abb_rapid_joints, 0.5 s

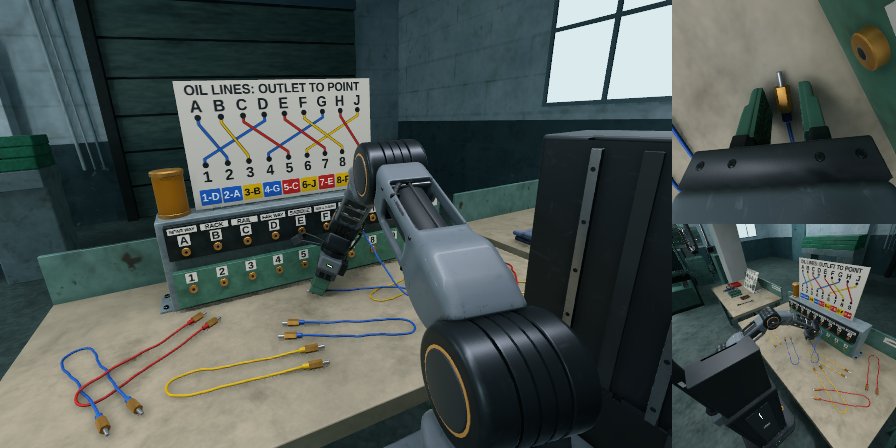R joints 102 55 71 32 52 -95, 18 -593 21, 39 -19 -90, -45 -89 -1, 31. Torso joints 499. Base. Camera 294 177 452, -38 -87 -30, -91 42 -5
MoveAbsJ [101.6,55.3,71.1,32.2,51.8,-94.7], vmax, fine, tool0;
g_MoveTo 30.7;
Set_torso [498.9];
Set_base [0.0,0.0,0.0];

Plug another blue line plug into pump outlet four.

MoveAbsJ [101.6,55.5,70.9,32.2,51.7,-94.7], vmax, fine, tool0;
g_MoveTo 0.0;
